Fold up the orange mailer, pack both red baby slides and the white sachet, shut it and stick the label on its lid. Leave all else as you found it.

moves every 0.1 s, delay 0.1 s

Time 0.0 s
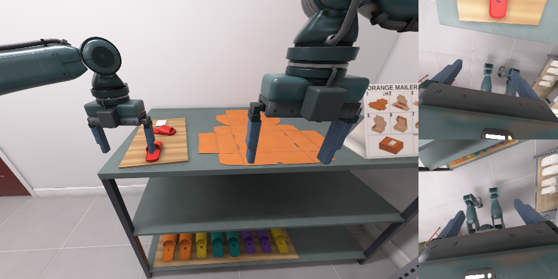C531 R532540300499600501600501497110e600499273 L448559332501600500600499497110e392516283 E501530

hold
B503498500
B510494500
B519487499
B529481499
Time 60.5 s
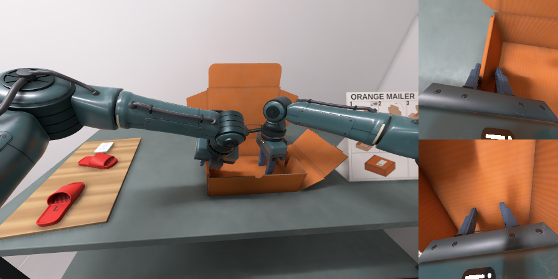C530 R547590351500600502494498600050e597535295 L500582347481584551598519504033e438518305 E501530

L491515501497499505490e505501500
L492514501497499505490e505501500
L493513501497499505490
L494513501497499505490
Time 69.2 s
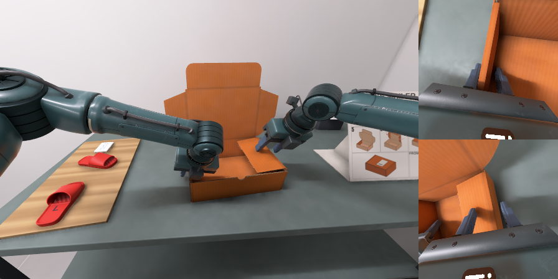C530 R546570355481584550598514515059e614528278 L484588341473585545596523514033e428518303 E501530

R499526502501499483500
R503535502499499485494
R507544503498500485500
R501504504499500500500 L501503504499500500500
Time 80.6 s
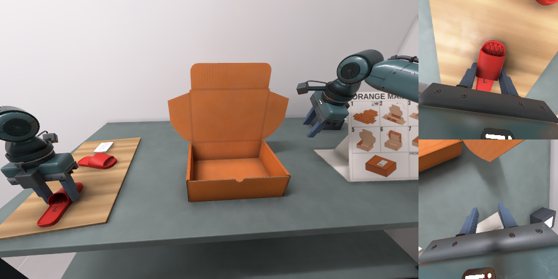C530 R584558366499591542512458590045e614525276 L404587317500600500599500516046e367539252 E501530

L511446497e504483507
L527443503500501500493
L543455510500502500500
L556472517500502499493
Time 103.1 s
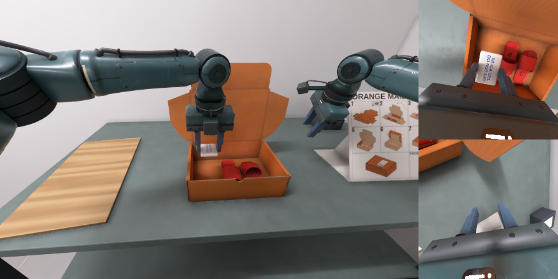C530 R584558366499591542512458590045e614525276 L500563339499598517600500506046e431511300 E501530

L499534502
L499541503
L500539502
L499533502e500512505
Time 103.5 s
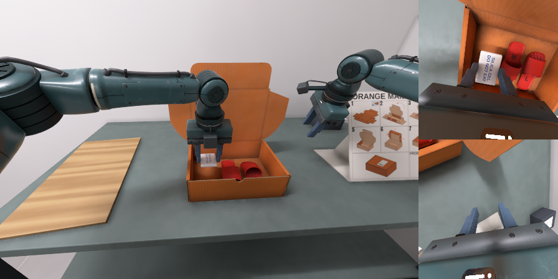C531 R584558366499591542512458590045e614525276 L500575340499599517600500506046e430517302 E501530

L499526502
L500520501
L500517501500500500515
L500509501
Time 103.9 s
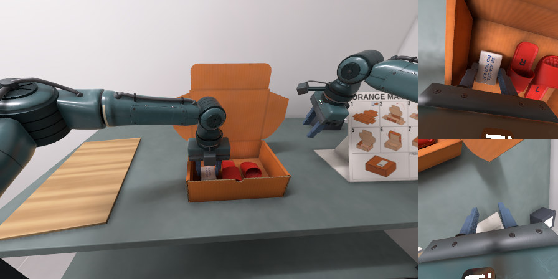C530 R584558366499591542512458590045e614526276 L500587340499599517600500506046e430522304 E501530

L500503500
hold
hold
hold
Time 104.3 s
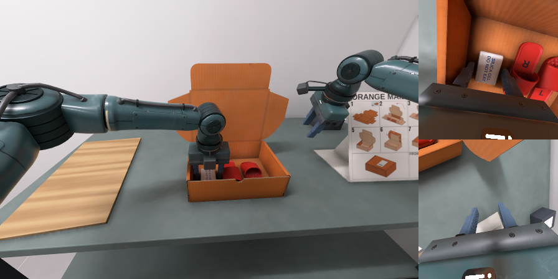C531 R584558366499591542512458590045e614526276 L500590340499599517600500506061e430523305 E501530

R500499500 L500498500
R500496500e500496500 L500495500e501494499
R500491500e500491500 L500491500e501489499
R500486500e500485500 L500486500e501485500
R500482500e500482500 L500482500e500482500
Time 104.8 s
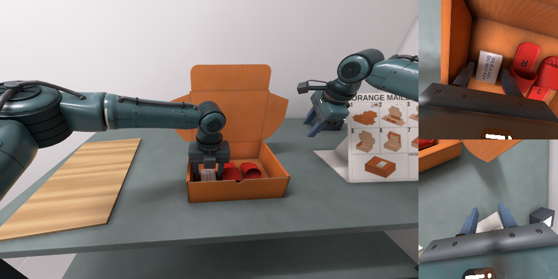C531 R584558366499591542512458590045e614525276 L500589340499599517600500506061e431522304 E501530

R500478500e500480500 L500478500e500480500
R500474500e499478500 L500475500e500478500
R500475500e499478500 L500475500e500478500
R499479500e500480500 L500479500e500479500
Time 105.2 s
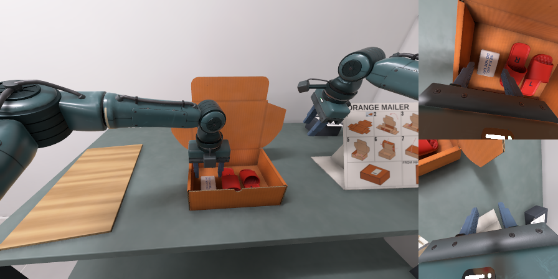C531 R584557366499591542512458590045e614525276 L500588340499599517600500506061e431522304 E501530

R500481500e500480500 L500480500e500480500
R500482500e501480499 L500482500e500481500
R500480500e500480500 L500481500e500480500
R500479500e500480500 L500479500e500479500
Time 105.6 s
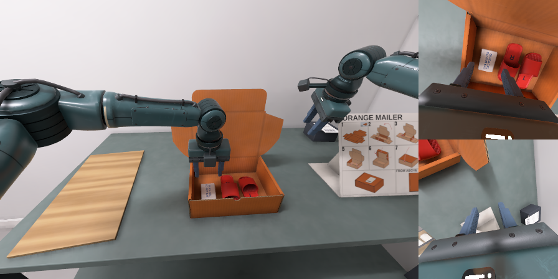C531 R584556366499591542512458590045e614525276 L500588340499599517600500506061e431522304 E501530

R500480500e500480500 L500479500e500480500
R500482500e500481500 L500481500e500481500
R500482500e500481500 L500482500e500481500
R500480500e500480500 L500480500e500480500
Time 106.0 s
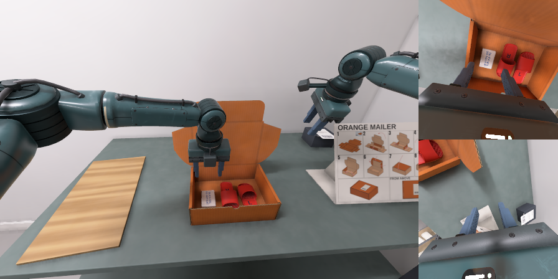C530 R584556366499591542512458590045e614525276 L500588340499599517600500506061e431522304 E501530

R500480500e500480500 L500480500e500480500
R500481500e501481500 L500482500e500481500
R500481500e501480500 L500481500e500480500
R500478500e500478500 L500478500e500479500
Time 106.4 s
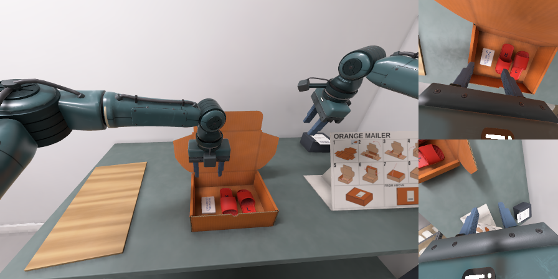C530 R584557366499591542512458590045e614525277 L500588340499598517600500506061e431522304 E501530

R500478500e500478500 L500478500e500479500
R500479500e500479500 L500479500e500479500
R500480500e500479500 L500480500e500479500
R500479500e500479500 L500479500e500479500
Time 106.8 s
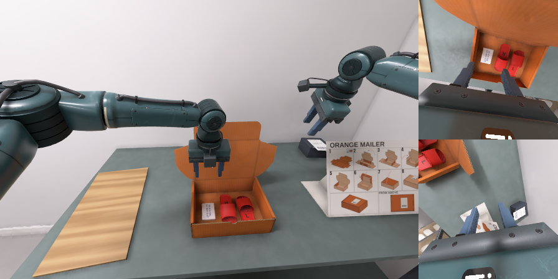C530 R584557366499591542512458590045e614525276 L500588340499599517600500506061e431522304 E501530

R500479500e500479500 L500479500e500479500
R500480500e500480500 L500480500e500479500
R500483500e501481500 L500482500e500480500
R500486500e501482499 L500486500e501482501
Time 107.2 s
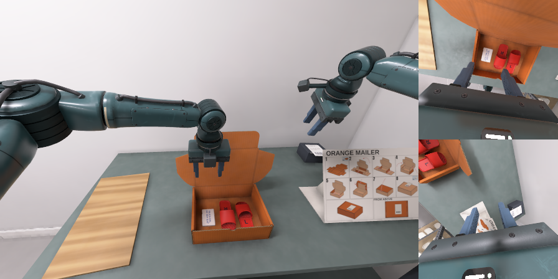C530 R584557366499591542512458590045e614525277 L500588340499599517600500506061e431522304 E501530

R500490500e501487499 L500491500e501488501
R500495500e500494500 L500496500
hold
hold
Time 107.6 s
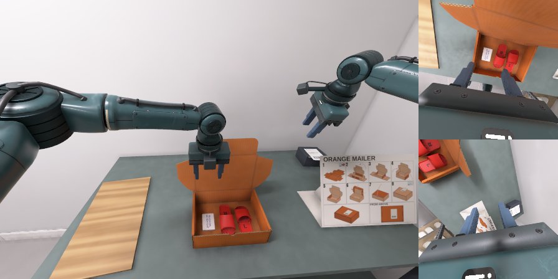C530 R584559366499591542512458590045e614525276 L500590340499599517600500506061e431523305 E501530

hold
hold
R479500503500498499500 L495513497498518502469
R458502506499496498500 L490527494496535504500
R448503508498495498500 L486533494495542504500
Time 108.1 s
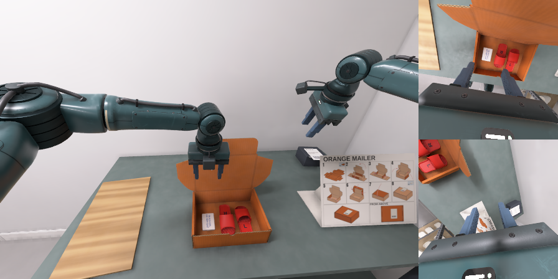C530 R581558367498591542511458590045e612525278 L499592340500599516600501495059e429524305 E501530

R449502507499495498500e474492521 L487533494495542503500e487518501
R451502506499495498500e472491520 L489532492495542504500e490517501
R452502506499495498500e469493521 L488531492495542504500e492518501
R450503507498495499500e467496521 L487533493495543504500e495519500
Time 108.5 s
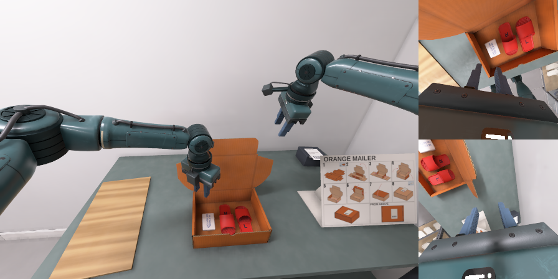C531 R558559370498592540503460592045e601522287 L494606337503600509578504437030e424533306 E501530

R451505507499496499500 L488535494495541504500e497518501
R458514506499497499500 L490539495496535503500
R466526504499497499500 L493543496497527502500
R478539502 L496538498499515501500
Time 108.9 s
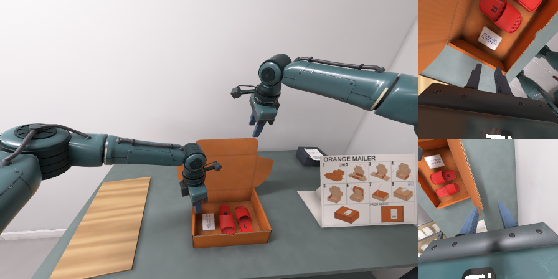C530 R538563373498593538496462592045e587522296 L489622334501600501529501404030e423542306 E501530

R489543500503499500495 L499527500
R498528498516500501500e521509493 L500514500
R501508496529500502478e533500484
R502503490533500502500e533498482
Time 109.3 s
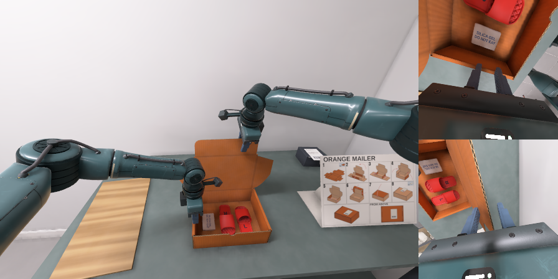C530 R532578373498588547495453588040e588528298 L488632334500600500516500401030e424548307 E501530

R501508484531500503500e528506485
R501513483529500503490
R501516489529499502490
R501514496531500502494
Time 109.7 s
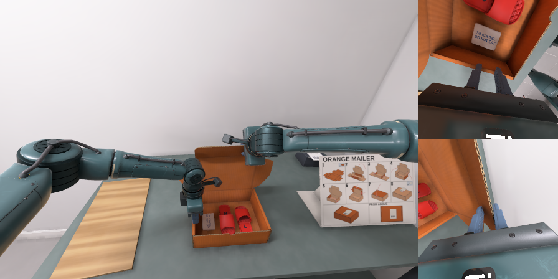C530 R532579367495556583497417556019e600530292 L488633334500600501516501401030e424549307 E501530

R501511498532500503500
R501508499532500503500e496539505 Le500503499
R501508500532501502500e490537506
R501509501533501502500e485538507 L500507500500500500500
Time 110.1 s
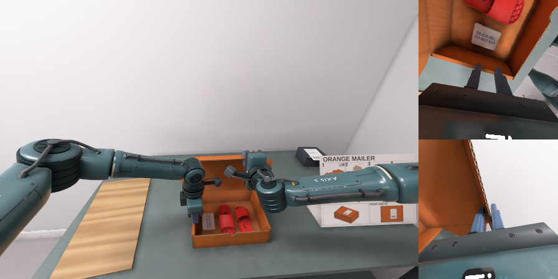C530 R532583364493512599499401512014e602547292 L488633334500600500516500401030e424549307 E501530

R501509502533501503500e479537508
R501507502528501502500
R500504501515501501500
R501499503499501500500
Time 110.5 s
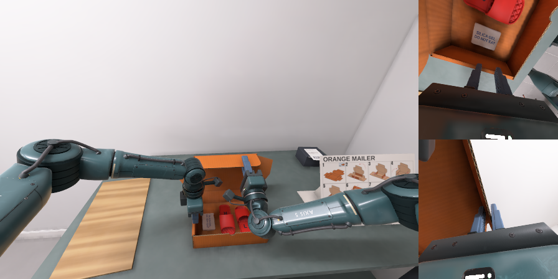C530 R532586363494467594502406467014e594562295 L488632334500600500516500401030e424549307 E501530

R501491506478501498503
R503487507464501497516
R506492506461500497500e527462487
R511499506462500497516e524474485 L499505500e500498500
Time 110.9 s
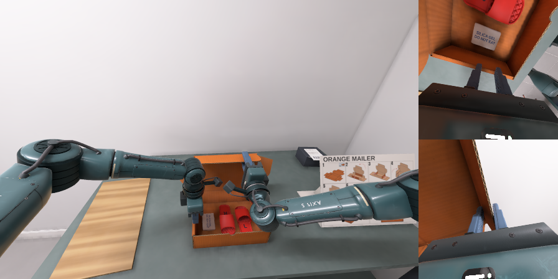C530 R532583365495492600500400492026e600554293 L488632334500600500516500401030e424549307 E501530

R523500507465500497500 L493488500500499499500
R535498507468500497511 L486466501501499497500
R544498505474499499500 L479453505503498489500
R550501503479499502500 L473453508504497482520
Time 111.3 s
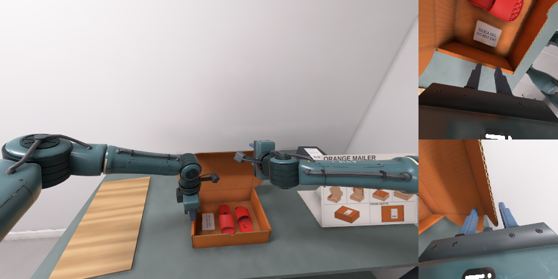C531 R542581367495543590497410543050e609540285 L485626334502600500517500401030e419544305 E501530

R543506503479499508500 L470458511504495478500e441491468
R528508503475499515500e511503487 L470461514504495477500
R517509503472498519500e504513497 L472464519505495475500
R511511502471497521500e497514506 L473467528505495473500
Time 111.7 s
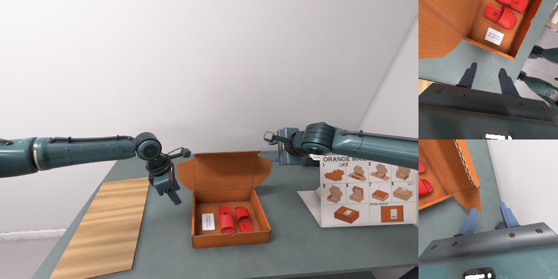C530 R560582369486569571506429570050e618537275 L472607339531595508523501403050e394540292 E501530

R508509502471497522500e491510512 L476473539505495474500
R506509502471497523500e484510520 L481482548505495477500
R506508503473497522500 L489491539503497484500
R506507503476497520500 L496497519502499493500
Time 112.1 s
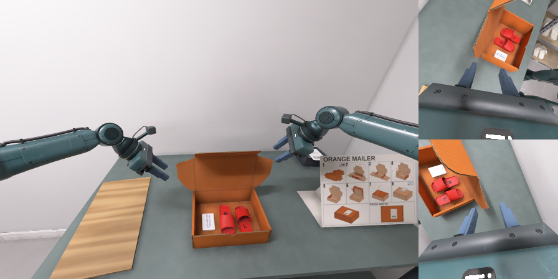C530 R565586370458583536520469593050e614542281 L462595355563576518530497405050e385547283 E501530

R505505502479498517500
R503502501488499510500
R502501501496500503500
hold
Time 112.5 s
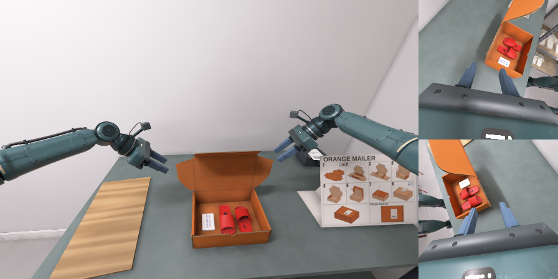C531 R566589371437577511520503598050e604547290 L461594360567571520531497405050e385549284 E501530

R501500500
R499502500500500500488 L502502501500500500488
R491513501500501500500 L510512504499500500500
R483525501 L519523508
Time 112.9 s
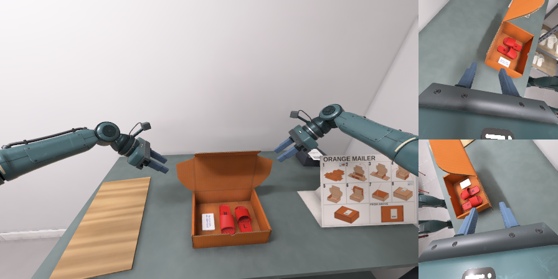C530 R567589371437577510520503598045e603547290 L461594360567571520531497405047e385549284 E501530

R479529502 L525528509
R479527502500500500478 L525527507500500500478
R483519496e500505499 L519519499
R489510491 L512510493
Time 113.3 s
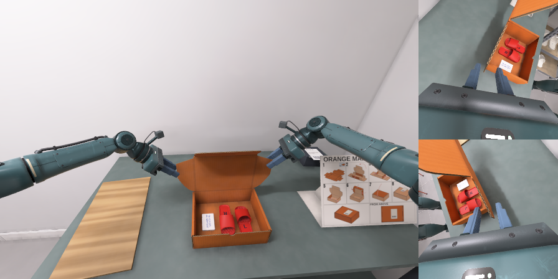C531 R558600371437577511521503598029e601552291 L470605363567571519531496405029e392554290 E501530

R496503493 L506503494
hold
L500500500
R500500500500500500484 L500500500500500500484
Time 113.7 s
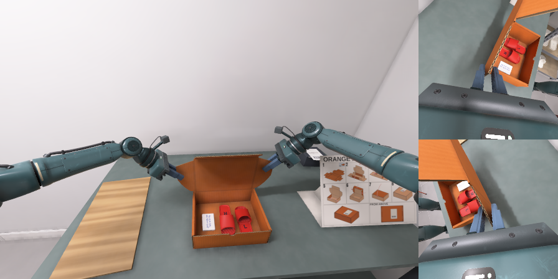C530 R556603369437577511521503598016e603553290 L474607361567571519531496405016e393555291 E501530

hold
hold
hold
hold
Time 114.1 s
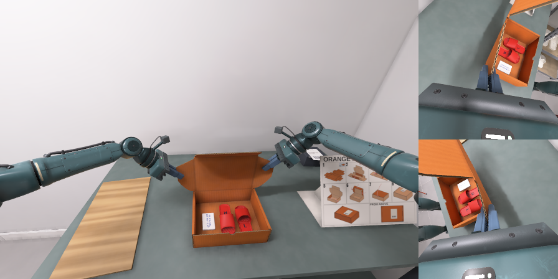C530 R555603369437577511520503598003e603553290 L474607361567571519531496405003e393555291 E501530

hold
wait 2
R500501496500512499500 L500501495501488501500e490487493
R499502492501522499500 L502501491502477502500e487472492
R499502489501523499500 L503502489503476502500
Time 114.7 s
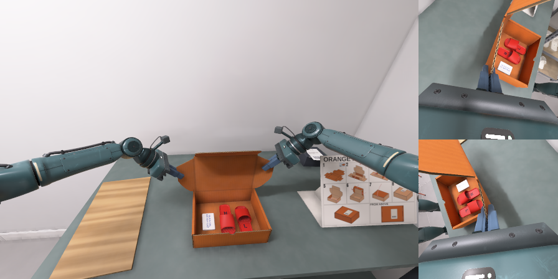C531 R555603369438577515527502596003e606552288 L474607360566571524537497407002e392553289 E501530

R498502491501520499500 L503502491502479501500
R498503494500519499500 L504502492501481501500e498493499
R498503493500520499500e505493496 L505503492501481501500e499513499
R498504492501522499500e509486490 L506503491502479501500e502521501
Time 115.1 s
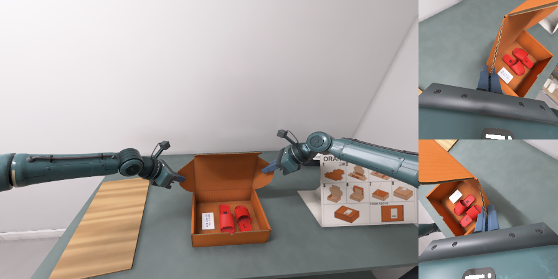C530 R554602365446576537555499583003e615549279 L476607356555570545564500423002e389544288 E501530

R498505491501523500500 L507504491503477501500
R497505492501523500500 L508504493503476500500
R496505492501523500500 L509504494503477500500
R495506492501524501500 L510504494504476500500
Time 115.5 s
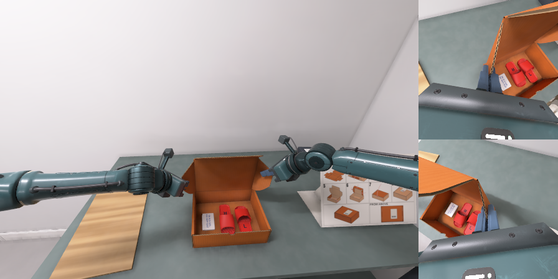C530 R552603362460572556580496560003e619544275 L480608351537568564585502448002e391554289 E501530

R495506492502526502500 L512505494505473499500
R494506492503528503500e493535506 L513505494506472498500
R493507493504528503500e488536511 L514505494507473498500
R495509490508523504500e488528509 L511508492511477498500
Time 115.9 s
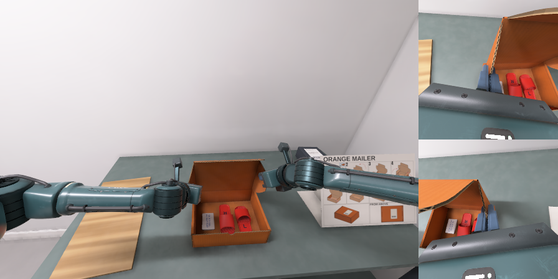C530 R550604358483567572597497526003e618552275 L485609348511562578599502485002e405564297 E501530

R498512486515517505500e494526500 L508512488517484498500
R500516483520510505500 L504517485522491500500
R502519482523505504500 L502520485525496502500
R503522482525502503500 L501523486527499502500e520527493
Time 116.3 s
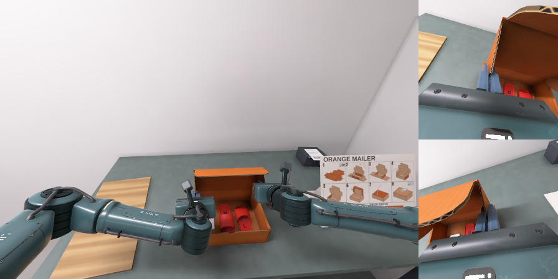C530 R548608352499547588600502500003e616565275 L488614343491541591599497511002e419576299 E501530

R503524483526502502500e494535487 L500524488528499502500e520532488
R502520487520501502500 L500519490522499502500e514531485
R501510493509501501500 L500509495e507517490
L500502499503499501500
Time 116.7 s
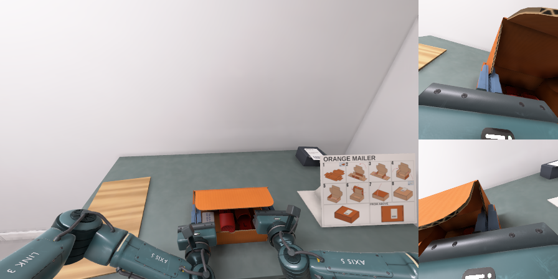C531 R548616344498511599600505501003e614579269 L488623338490504599599495510002e426588294 E501530

hold
hold
hold
R501501500499500500520
hold
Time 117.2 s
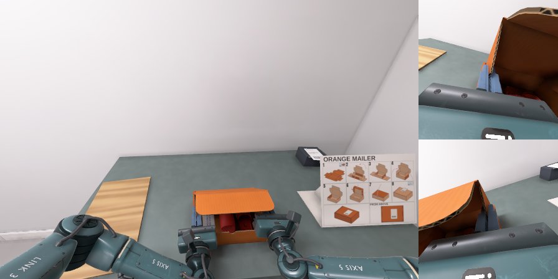C530 R548617344499509600600505501003e613579269 L489624337490502599599495510002e427590293 E501530

hold
L500500500500500500500
R499499498
R500498484
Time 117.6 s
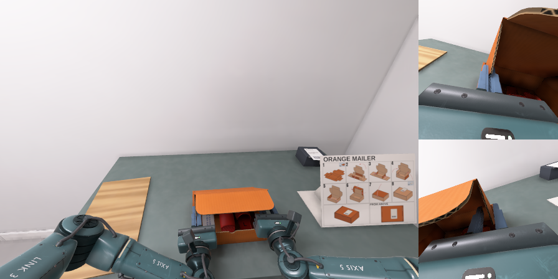C531 R549617344499510599600505501023e614579269 L488624337490502599599496510002e427590293 E501530

R501497470
R501496463
R505495466499500500500e510497486
R525490480491499498500e525472479
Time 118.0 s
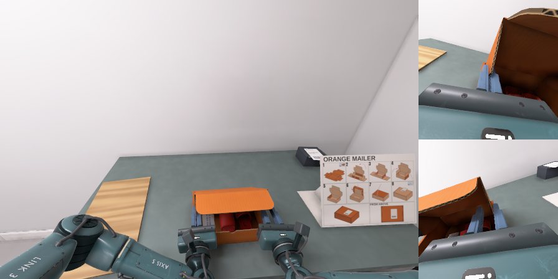C530 R549616333499510599600505501023e616580264 L488624337490502599599496510002e427589293 E501530

R543484496483496495500
R540480503480493491500
R527479503480490487500
R518478503481489484500
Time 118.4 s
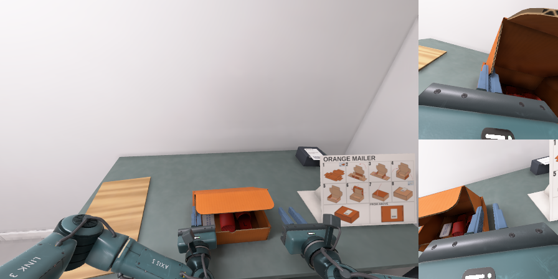C530 R562610328495531595600498506023e628562251 L488624337490502599599496510002e426589293 E501530

R508479503482487483500
R499480503482485481500
R494480503482484479540
R489479503481481476540
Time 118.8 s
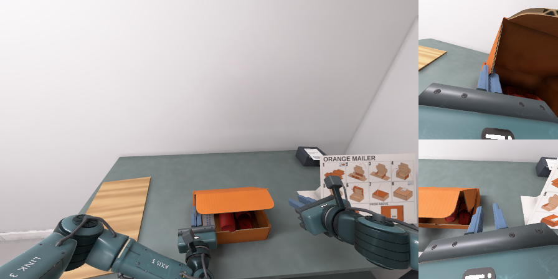C530 R567600330490557581594477527023e632550244 L488624337490502599599496510002e427589293 E501530

R483478503480477474540
R471482503480473473539e478479556 Le501500500
R459487504482470474500e469477563
R449494505485468477500e460479563
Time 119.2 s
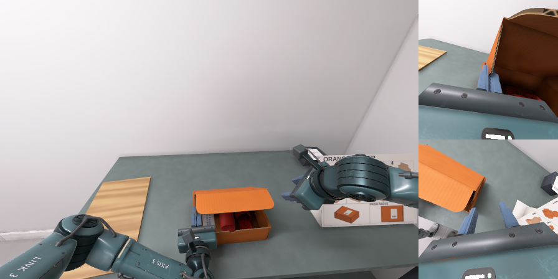C530 R559590332493581559566460563055e627544262 L488624337490502599599496510002e427589293 E501530

R443500505487467481500e453483558
R440503505488467483500
R442503504489469484500
R462502502493480490500
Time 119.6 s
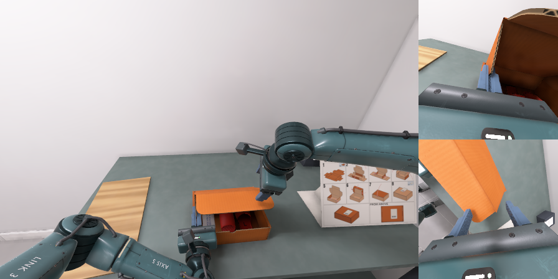C530 R534589334497593537515464592076e606536287 L488624337490502599599496510002e427589293 E501530

R486501501498492497500
R500500500
hold
hold
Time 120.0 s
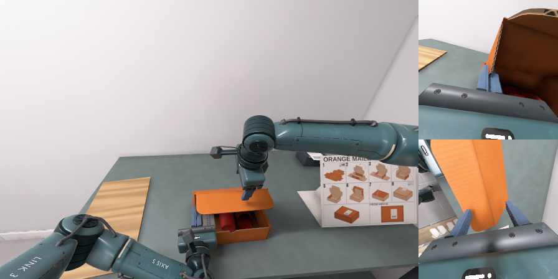C530 R524590335499595531494469595076e596534295 L488624337490502599599496510002e427589293 E501530

hold
R499516505500499500500
R499530509500497500496
R499527507
